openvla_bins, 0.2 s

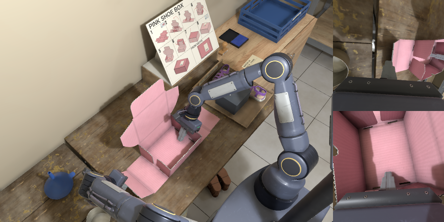R 63 117 1284, -27 78 56, -69 -57 46, 0. L -162 284 1101, 29 25 92, 59 -81 4, 0. Base. Camera 1124, 0 -59 -81

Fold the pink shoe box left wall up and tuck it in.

128 128 128 128 128 128 0 137 128 139 130 129 126 0 128 128 128
